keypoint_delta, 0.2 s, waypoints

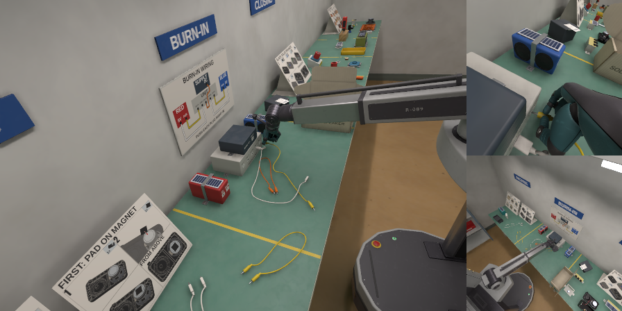R 52 747 1108, -41 90 -11, 40 29 87, 0, tips 17 39 103, 19 57 105, 7 32 70, -8 29 63, -17 31 56. Base. Camera 785, -9 58 81, 99 15 0

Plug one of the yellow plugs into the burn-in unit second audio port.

R499500500t505521480i505479483m500500499r500501499l500500501 B500500500
